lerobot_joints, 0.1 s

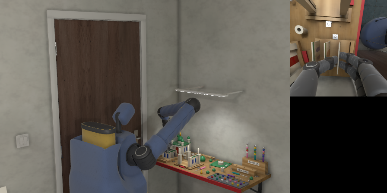R joints 123 6 -112 97 -68 30 3, 711 130 91, -1 0 -100, -100 5 1, 0, tips 0 -11 176, 15 9 177, -15 9 178. Torso joints 461. Base. Camera -1581 -1869 1049, 71 69 -16, 70 -72 -1
{"j1.pos": 122.7, "j2.pos": 6.5, "j3.pos": -112.0, "j4.pos": 97.2, "j5.pos": -68.3, "j6.pos": 30.2, "j7.pos": 3.0, "grip.pos": 0, "thumb_x.pos": 0.0, "thumb_y.pos": -11.4, "thumb_z.pos": 175.9, "index_x.pos": 15.2, "index_y.pos": 9.3, "index_z.pos": 177.3, "middle_x.pos": -15.2, "middle_y.pos": 9.1, "middle_z.pos": 178.1, "t1.pos": 461.4, "forward.pos": 0.0, "left.pos": 0.0, "turn_left.pos": 0.0}

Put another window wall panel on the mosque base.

{"j1.pos": 123.7, "j2.pos": 6.6, "j3.pos": -111.5, "j4.pos": 96.7, "j5.pos": -69.1, "j6.pos": 31.4, "j7.pos": 2.4, "grip.pos": 0, "thumb_x.pos": 0.0, "thumb_y.pos": 1.5, "thumb_z.pos": 169.5, "index_x.pos": 15.2, "index_y.pos": -0.2, "index_z.pos": 173.7, "middle_x.pos": -15.2, "middle_y.pos": -2.5, "middle_z.pos": 173.4, "t1.pos": 461.4, "forward.pos": -0.1, "left.pos": 0.0, "turn_left.pos": 0.0}
